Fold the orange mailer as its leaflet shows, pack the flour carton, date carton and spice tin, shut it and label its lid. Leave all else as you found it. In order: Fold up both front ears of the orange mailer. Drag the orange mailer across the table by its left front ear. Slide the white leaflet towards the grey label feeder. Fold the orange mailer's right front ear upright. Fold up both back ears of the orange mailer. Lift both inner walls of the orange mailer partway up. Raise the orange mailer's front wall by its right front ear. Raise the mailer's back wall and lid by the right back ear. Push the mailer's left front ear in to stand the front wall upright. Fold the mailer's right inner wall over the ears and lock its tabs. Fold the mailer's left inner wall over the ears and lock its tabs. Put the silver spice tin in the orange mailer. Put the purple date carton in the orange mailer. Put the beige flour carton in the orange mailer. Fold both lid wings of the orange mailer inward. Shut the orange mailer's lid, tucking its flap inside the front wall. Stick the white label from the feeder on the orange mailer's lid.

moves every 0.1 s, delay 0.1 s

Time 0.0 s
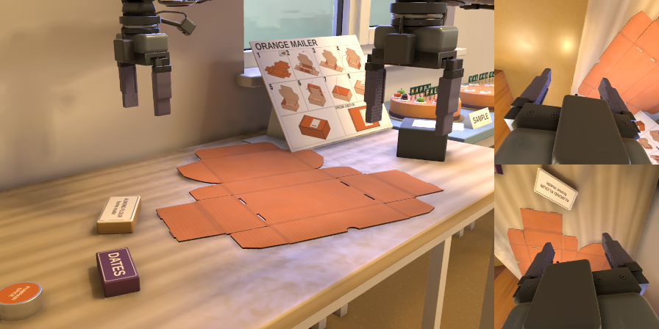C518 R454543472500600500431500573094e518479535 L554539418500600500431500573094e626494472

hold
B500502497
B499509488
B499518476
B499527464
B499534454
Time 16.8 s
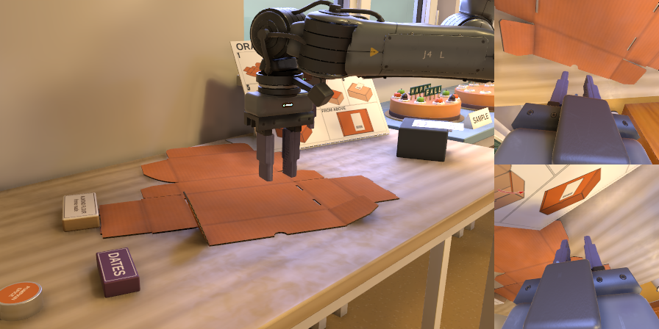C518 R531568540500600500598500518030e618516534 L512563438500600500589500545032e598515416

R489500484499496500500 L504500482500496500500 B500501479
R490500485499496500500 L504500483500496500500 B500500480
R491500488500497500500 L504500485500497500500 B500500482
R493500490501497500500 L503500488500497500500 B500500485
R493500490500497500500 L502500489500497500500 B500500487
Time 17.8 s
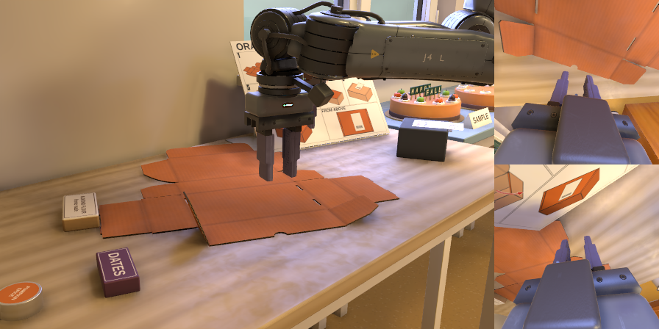C518 R532568540500600500598500518030e619514532 L512563438500600501590500545032e598516417

hold
R500500500 L478500498500503500518
L456501497500505500500
L445499496500506500500
L448500496500507500500
L452501496499506500500
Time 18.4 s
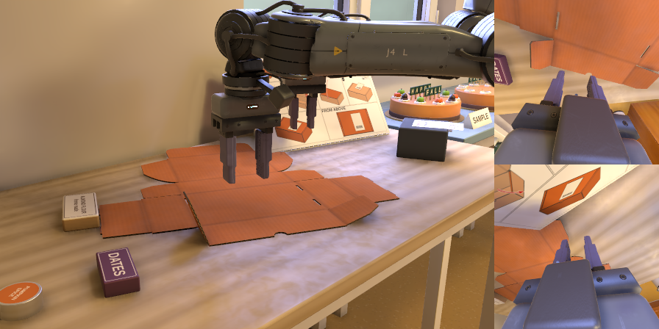C518 R531568540500600500598500518030e619514532 L493564436500600501593500538050e577510416

L456501497499505500500
L470500498500504501500
L488500499
hold
L500500500
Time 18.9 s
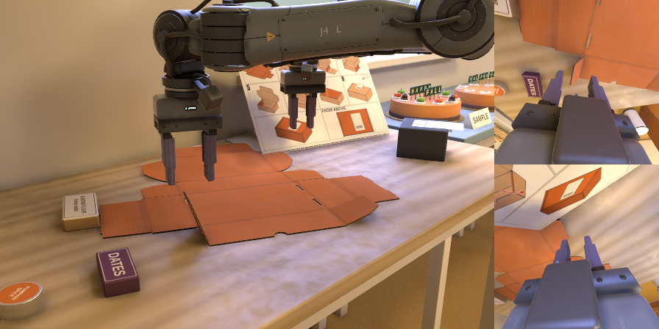C518 R531568540500600500598500518030e619514532 L478564435500600500595500531050e564502415

hold
hold
L503519501
L505538502
L507541502
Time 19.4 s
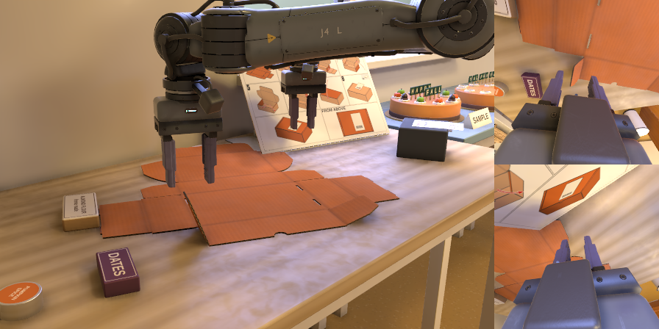C518 R531568540500600500598500518030e619514532 L478570435500600500595500531050e564502413

L507534502500500500494
L506527502
L505520502
L503511501
hold
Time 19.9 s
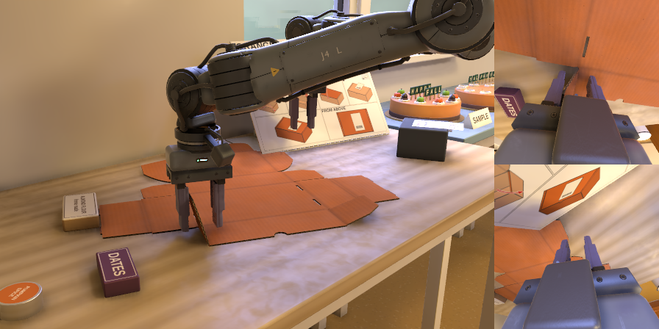C518 R531568540500600500598500518030e619514532 L481585436500600500595500531044e563501413

hold
L500500500500500500460
L500500500500500500460
L500500500500500500470
hold
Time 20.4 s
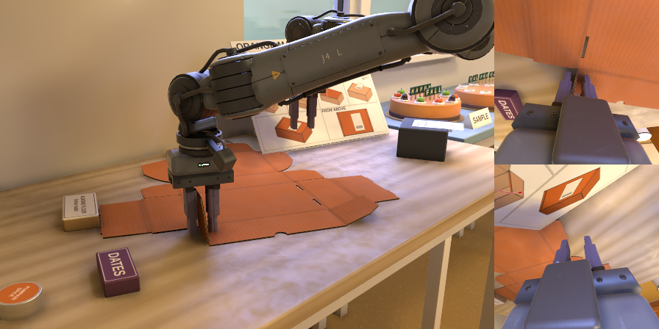C518 R531568540500600500598500518030e619514532 L481586436500600500595500531009e563501413

hold
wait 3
L502500500
L513500500500497500500
L526500499500495500500
L533501498500493500500
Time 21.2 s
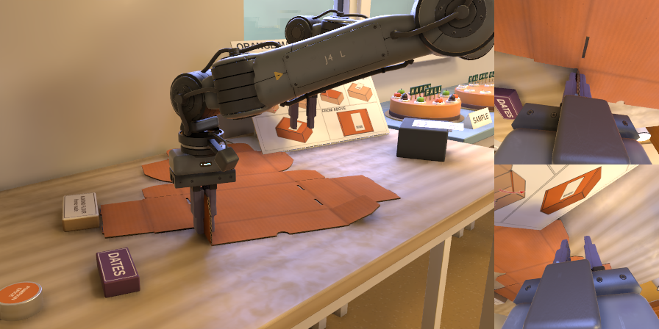C518 R531568540500600500598500518030e619514532 L483585436500600500595500533007e565503412

L532501498500493500500
L531500498500494500500
L531500498500495500500
L532501498500495499500
L531501498500495499500
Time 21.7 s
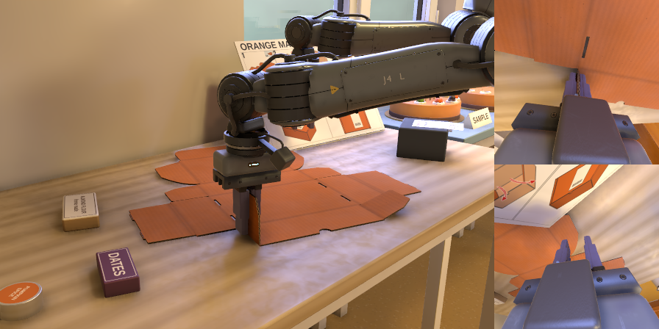C518 R532568540500600500598500518030e619514532 L503585435500600500590501544007e589514410

L530500498500495500500
L528500499500496500500
L518500500
L507500500500499500500
hold
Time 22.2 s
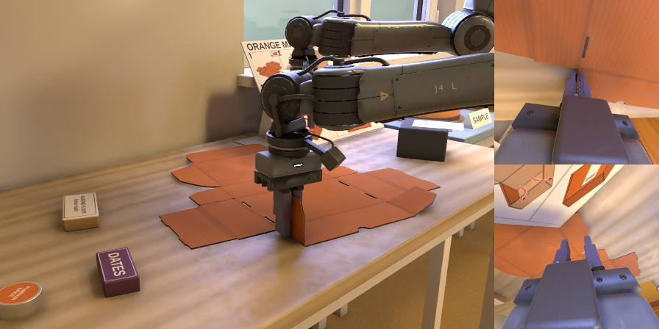C518 R532568540501600500598499518030e619514532 L516586434500600500587500550007e601517408

hold
R487509504500499500500
R474518507500498500500
R474519506500498501500
R484518505
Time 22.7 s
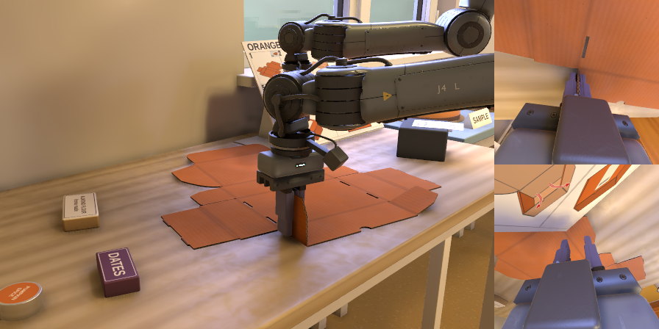C518 R524573542500600500598500519030e610512529 L516585435500600500587500550007e601517408

R493518504
R497515503
R499509502 L500500497
L500500494
L499500491
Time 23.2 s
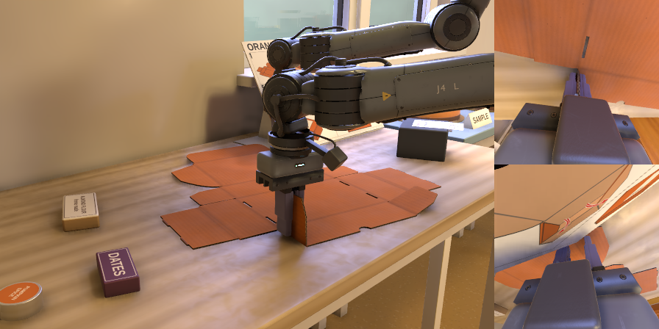C518 R521580544500600500598500520030e607510527 L516586434500600500587500550007e601517408

R500500501500500500500 L499501489
L500501488
L500501486
L500502484
L500502482
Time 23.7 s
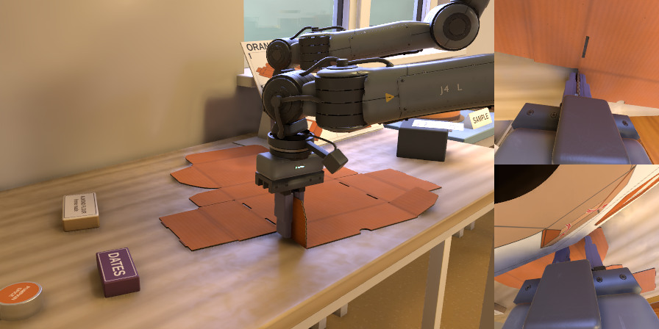C518 R521580542500600499598500521032e607510526 L516585432500600502587499550007e601517409

L500502481
L500502479
L500503477497499500500
L499504476
hold
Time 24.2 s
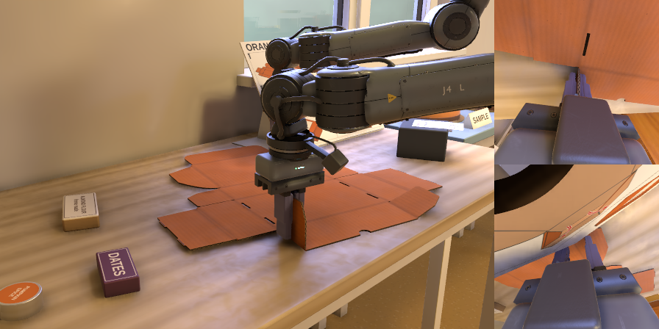C518 R521580540501600498598500522033e606510526 L516585429501600503587498549008e602517410

hold
hold
R492502506502500501500 L498505477497497501500
R483502500502498501500 L496505473497495501500
R476500497502498501500 L495505471497494502500
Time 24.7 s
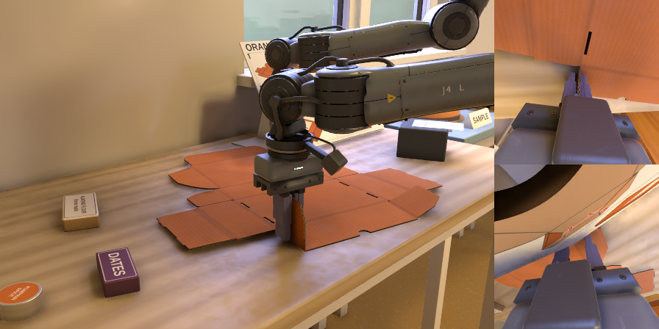C518 R519580539501600498597499524033e603508525 L515584428501600503586498550007e601517409

R476500496502498501500 L496505472497494501500
R477501496502497502500 L496505473498494501500
R476501496502497502500 L495505472498494501500
R476501496502498502500 L495505472498495501500
R477501498502499502500 L497505473498495501500
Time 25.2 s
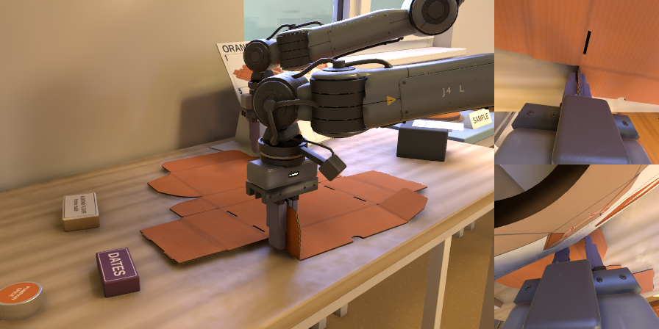C518 R508580532502600499595499530033e592501523 L512584421501600502582498557007e599517408

R485501503502500502500 L507505477498494501500
R493500509 L517505481497494501500
R499501513 L524506484497494500500
R498502515 L526506486498494499500
R496501517 L526507487498494498500
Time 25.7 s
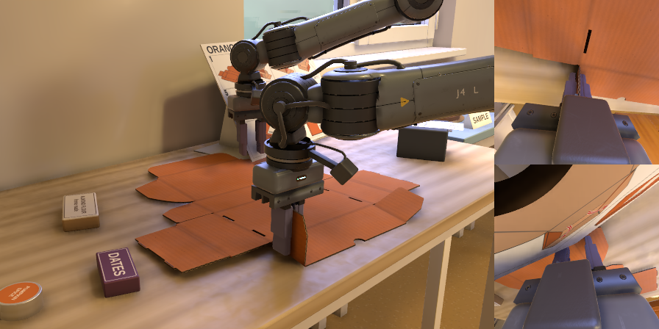C518 R502580527502600499594499534032e585496522 L516584416498600502577500564007e606518407

L528507488498494498500
R492500519502502503500 L529508490498493498500
L530508491498493497500
L532508493499493496500
R486500520504498506505 L533509495499493496500
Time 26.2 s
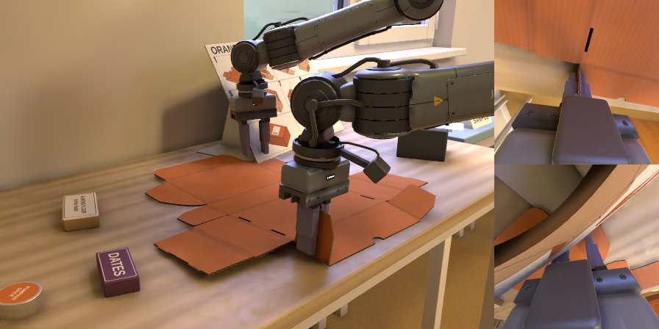C518 R504580526506600497595495530035e585495522 L524584416496600501572502569007e616518406

L534509497499493495500
R499499503500500500510 L498500503500500500500
R498499504 L491501503501502500500
R496501503500497501503 L491500503
hold
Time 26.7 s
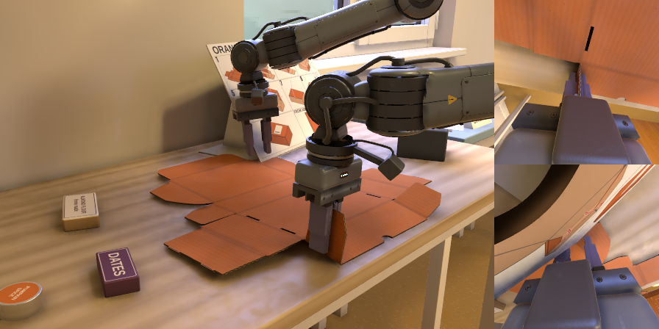C518 R505580526508600497596493526030e584495521 L526583416496600499572503570007e617518405

hold
hold
R505498498500493501464
R511497495500486502500
R512499497500483502500
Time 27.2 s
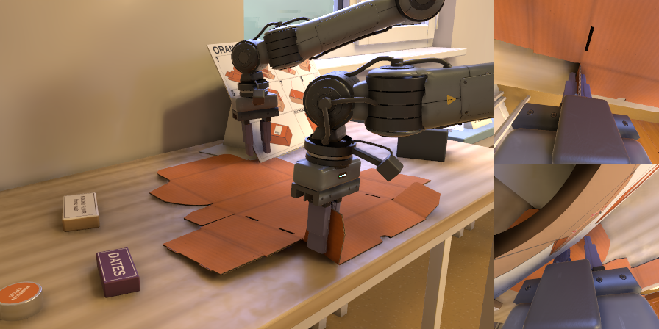C518 R506579526507600498595494532024e587497521 L526584416496600500571503570007e617518405

R510502503500484502500
R508503507500484502500
R507502505500484502500
R508502506501484502500
R508502505501483502500
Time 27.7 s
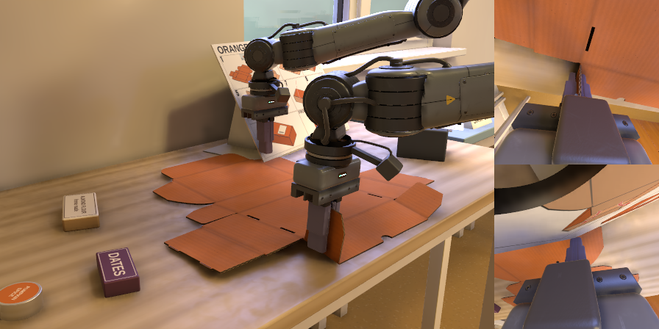C518 R510579526503600498580499560000e596504523 L526583417496600500572503570007e617518405

R506501503500483502500
R505501504500485502500 L500501500501498500500
R501502506500491501500 L500502500501499498500
R496502506 L501503500501500496500
R495501505500499500500
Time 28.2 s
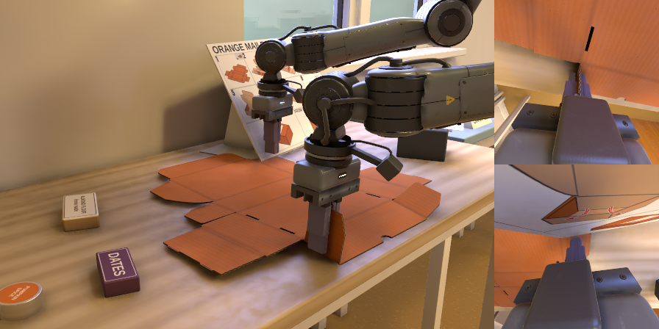C518 R513580529499600500561501579000e602508525 L527584416497600500572502570007e616518405

hold
hold
L501502501502499500500
hold
hold
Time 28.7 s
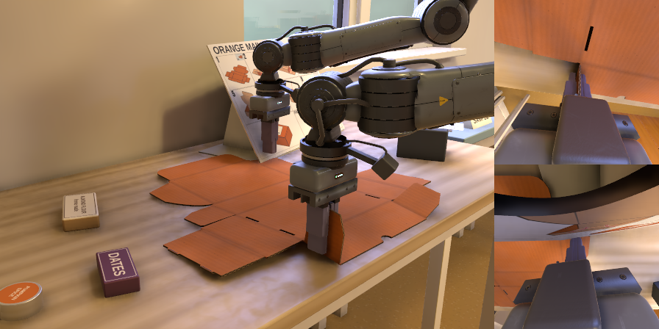C518 R512580530500600499560501580000e600507526 L526584416500600500573500569007e615518407

R499501502 L502502500501498501500
hold
L503502499
L504502499
R499501503 L505502498501497500500
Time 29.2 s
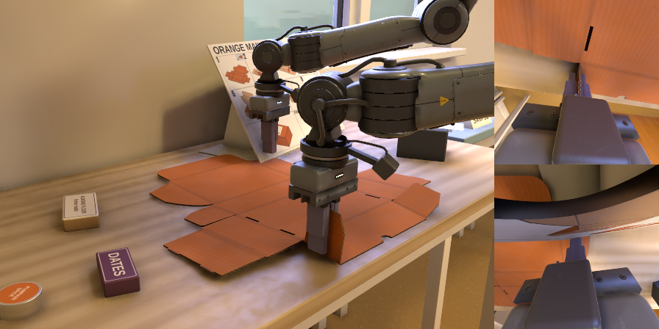C518 R512580530500600499560501580000e600507526 L527584416500600500572500569007e615518407

L505502498
R498501504 L505502497
L506502497
R497502504 L506503496
L506503496501497499500
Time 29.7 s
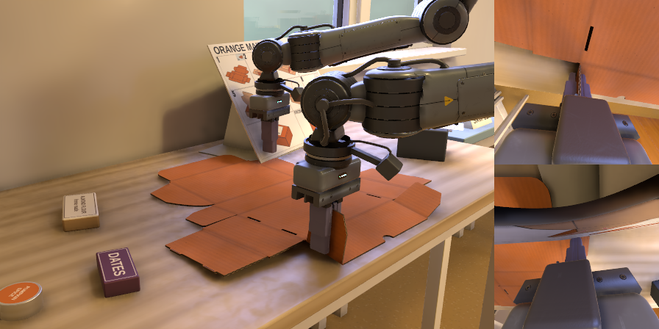C518 R512580530500600499560501580000e600507526 L528584416499600501572500570007e616518407

L506503495
R496502505 L507503495
L508503494500497499500
L508503494
R496503506 L508503495
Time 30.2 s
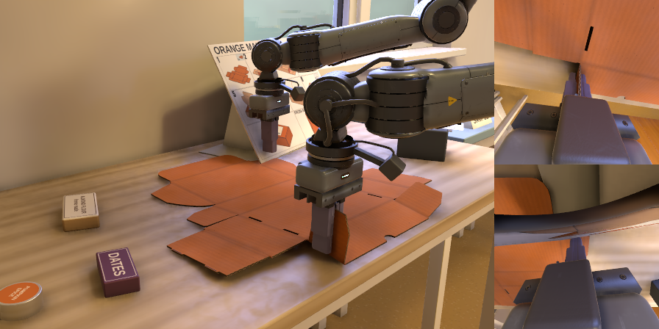C518 R512579530501600498560501580000e600506526 L528584416499600501571500570007e617518407

R495503507 L508503495500497499500
L508503496
L508503496
L508503497500497498500
R494503508 L508503497
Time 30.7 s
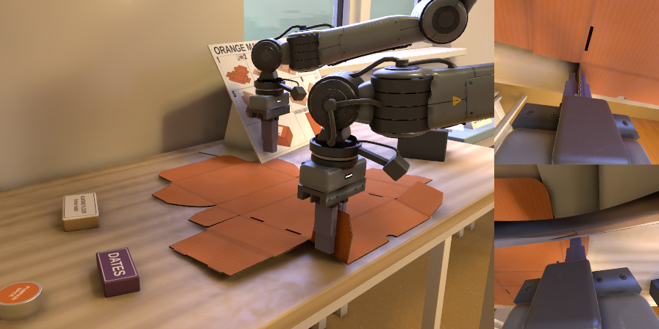C518 R512579530502600498560501580000e600506526 L529584416498600501571500571007e619518407

L509503497500497498500
R494503509 L509503498
L509503498500497498500
R493503510 L508503499
L508503499500497498500
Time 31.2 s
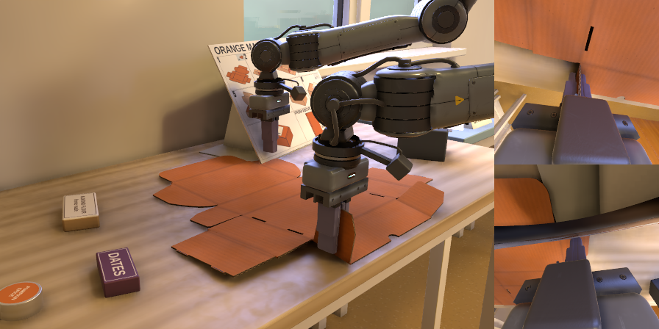C518 R512579530502600498560501580000e599506526 L530584416498600501570501572007e620518406

L509503500
R492503511 L509503500501497498500
L509503500501497498500
R492503512 L509503501
L509503501
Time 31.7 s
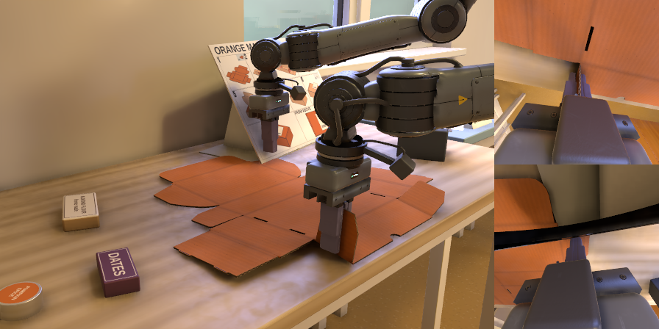C518 R512579530503600497560501580000e599506526 L531584417498600500569501573007e621518406

L509503502501497498500
R491503513 L509503502
L509503502501497497500
L509503503501497497500
L509503503
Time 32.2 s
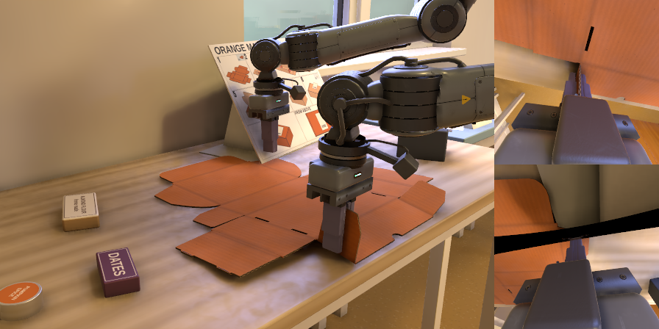C518 R512579530503600497560501580000e599506526 L532584417498600500568501573007e622517406

R490503514 L509503504
L509503504501497498500
L509503505
R490504515 L509503505
L509503505502497497500
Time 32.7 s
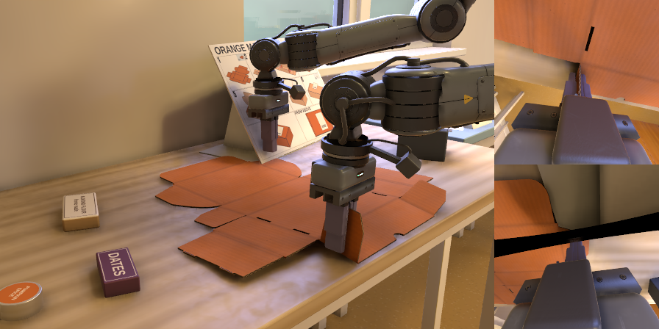C518 R512579530503600497560501580000e598506526 L533584417497600499567502574007e622517405

L509503505
hold
hold
hold
L507503504
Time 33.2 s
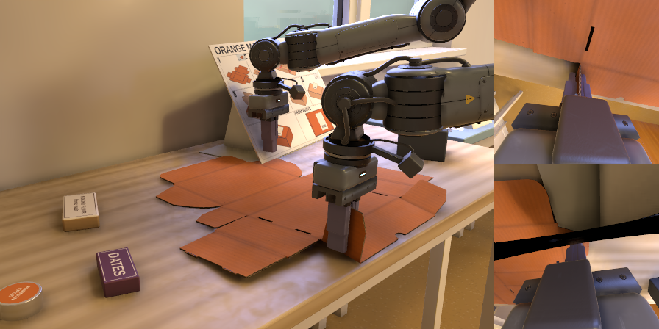C518 R512579530503600497560501580000e598506526 L534584417498600500566501575007e623517405

L507503503
L508503502
R489504515 L508503501
R489504515504502505500 L508503500
L508503499501497498500
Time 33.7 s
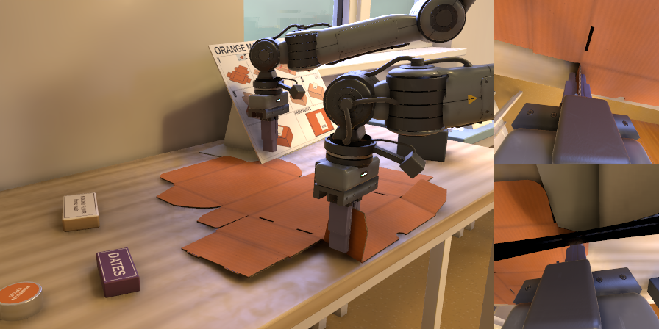C518 R512579530503600497560501580000e598506526 L534584417498600500567501575007e624517406

L509503499
L509503498
L509503497
L510503496500497497500
L510503495
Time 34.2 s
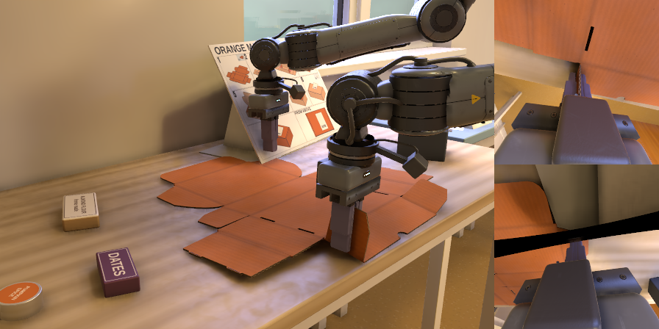C518 R512579530503600497560500580000e599506526 L535584417497600501566501575007e624517406

R488505514504501506500 L510503494
L510504493
L510504493
L510504493500496498500
R488505514 L510504493
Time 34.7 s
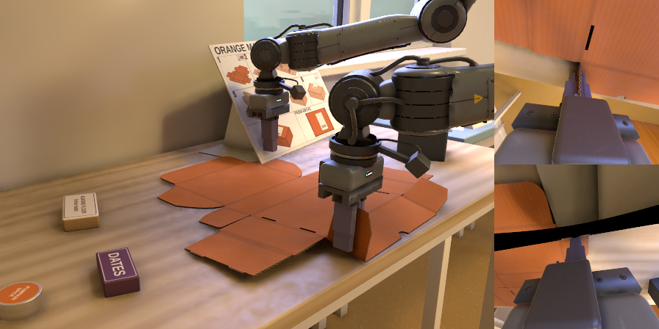C518 R512579530502600498560500580000e599506526 L536583417498600501566500575007e625517406

hold
L510504494
hold
L510505494
R487505514504501506500 L510505494
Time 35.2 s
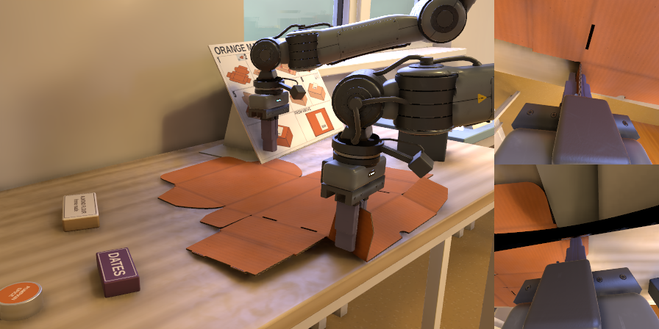C518 R512579530502600498560500580000e599506526 L537583417497600501565501576007e626517406

L510505494500496497500
R488505515 L510505494
L510505494
L511505495
hold
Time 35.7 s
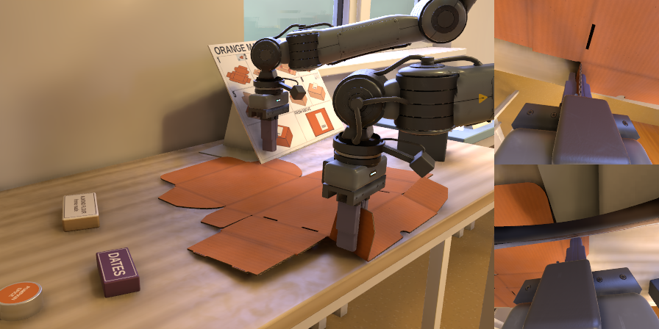C518 R512579530502600498560501580000e599506526 L537583417498600502564500577007e627517407

R488505515 L511505495
hold
L511505495
L511505495500496498500
R488506515504502506500
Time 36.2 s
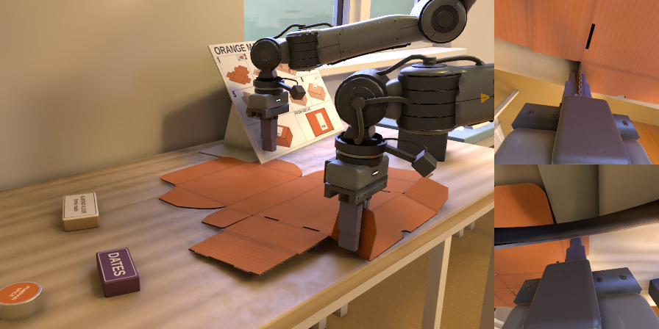C518 R512579530502600498560501580000e599506526 L538583417498600501564500577007e627517406

L511505495
L511505496500497497500
R487505516504501505500 L511505496
L511505496
L511505496500497497500
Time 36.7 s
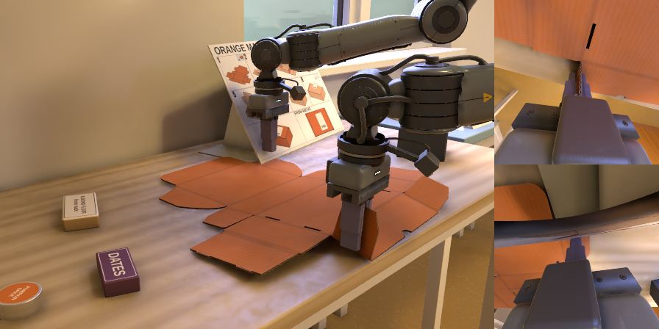C518 R512579530501600499560500580000e599506526 L539583418497600501563501578007e628517406

L511505496
R488505516504501506500 L511505496
R487505516 L511505496
L511505496
L511505496500497497500
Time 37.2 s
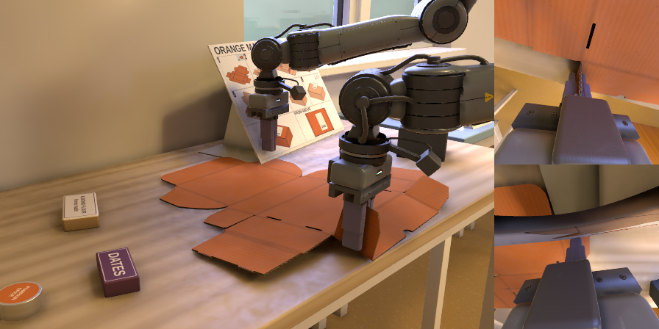C518 R511579530501600499559501580000e599506526 L539583418498600501563501578007e629516406

L511505497
R488506516504502506500 L511505497
L511505497500496497500
R488506517 L511505497
L511505497
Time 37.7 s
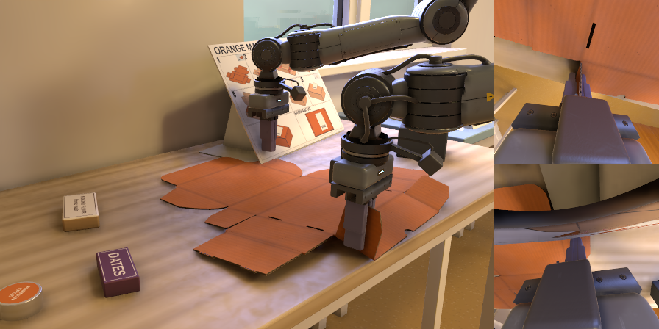C518 R511579530500600499560501580000e600506526 L540583418498600501562501579007e629516405

L511505497
R487506517 L511505497
L511505497
R487506517505501506500 L511505497
R487506517 L511505498
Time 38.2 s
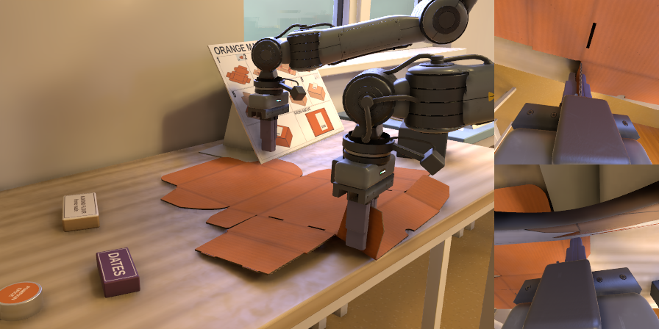C518 R511579530500600499560501580000e600506526 L541583418498600501561501579007e630516405

L511505498500497498500
L511505498
L511505498501497497500
R487506518 L511505498
L511505498
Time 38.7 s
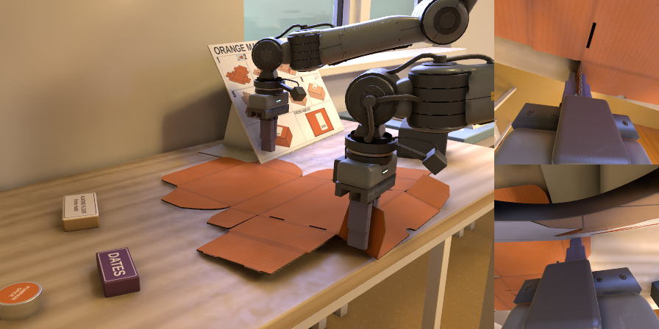C518 R511579530499600500559501580000e600506526 L541583418497600501561501579007e631516405

L512505498500497497500
R487506518504502506500
L512505498501497497500
hold
R487506518 L512505499500497497500
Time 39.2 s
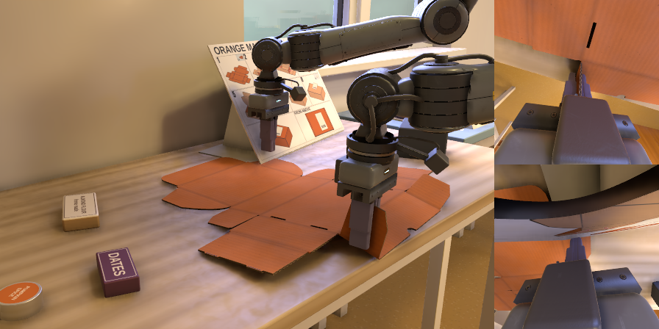C518 R511579530499600500560501580000e600507526 L542583418497600501560501580007e631516405

hold
R487506518 L511505499501497497500
L510505499
R487506517
R487506516504501506500 L509505498500497498500
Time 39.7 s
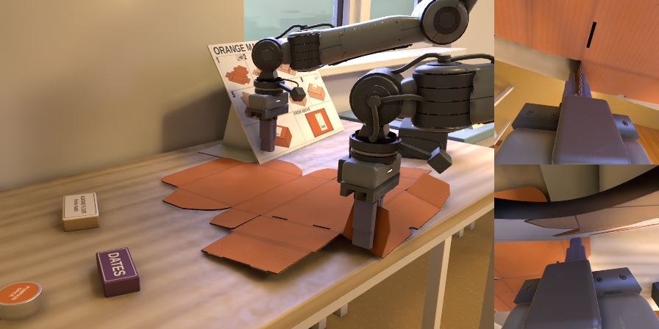C518 R511579530498600500560501580000e600506526 L543583419498600501560500580007e632516405

L509505498
R488505517504502505500 L509505498
L509505498501497498500
hold
L508505498
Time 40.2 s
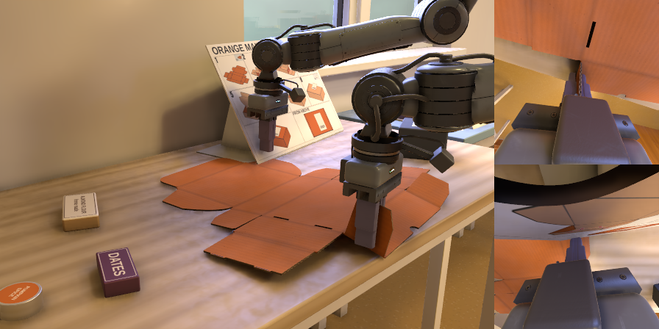C518 R510579531497600501560501580000e600506526 L544583419498600501559500581007e633516405

L508505498500497498500
R489505515504501505500 L508505498
L508505498
L508505498
L508505498500497499500
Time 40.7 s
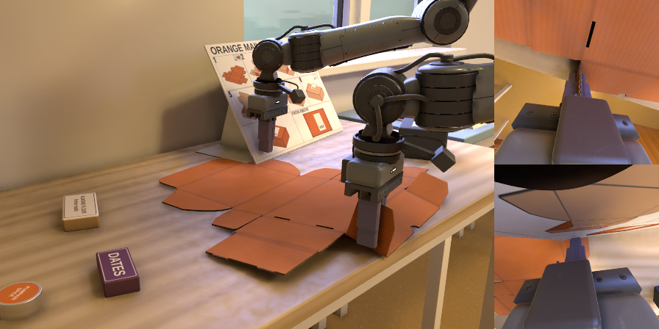C518 R510579531496600502560501580000e600507526 L545583419499600501558500581007e633515405

L508505498
L508505498501497499500
L508505498
hold
hold
